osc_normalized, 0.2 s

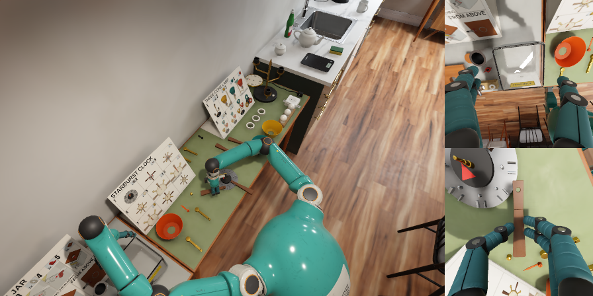R 519 -41 51, 0 1 -100, -87 49 1, 13, tips 0 -16 145, 12 15 146, -12 15 147. L 519 480 291, 0 0 -100, 0 -100 0, 126, tips 0 75 145, 12 -74 147, -12 -74 147. Base. Camera 34 411 1298, 41 -44 -80, -73 -68 0

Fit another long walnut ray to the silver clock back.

[-0.028, -0.033, 0.000, -0.005, -0.004, 0.520, 1.00, 0.000, 0.000, 0.000, 0.000, 0.000, 0.000, 0.000, 0.000, 0.000, 0.000, 0.000, 0.000, 0.000, 0.000, 0.000, -1.00, 0.000, 0.000, 0.000, 0.000, 0.000, 0.000, 0.000, 0.000, 0.000, 0.000, 0.000, 0.000]
